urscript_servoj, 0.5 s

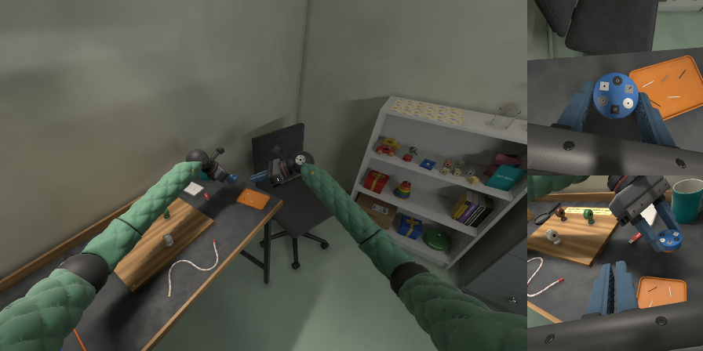R joints 32 27 -28 93 -91 66 -50, 845 -88 174, 19 89 -42, 97 -23 -4, 5. L joints 49 20 -48 73 -114 63 -32, 971 11 87, 28 -58 -77, -90 -44 0, 49. Torso joints 794. Camera 152 -15 745, 77 -12 -62, -16 -99 0
servoj([0.5654, 0.4775, -0.4859, 1.6303, -1.5932, 1.1453, -0.8768]) # right
rq_move(244) # right
servoj([0.8610, 0.3424, -0.8340, 1.2770, -1.9928, 1.1078, -0.5620]) # left
rq_move(141) # left
set_torso([0.794])

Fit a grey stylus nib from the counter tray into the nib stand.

servoj([0.6122, 0.5822, -0.5620, 1.7400, -1.8168, 1.1833, -0.5931]) # right
rq_move(238) # right
servoj([0.8752, 0.2776, -0.8441, 1.1004, -1.9606, 1.0464, -0.6904]) # left
rq_move(164) # left
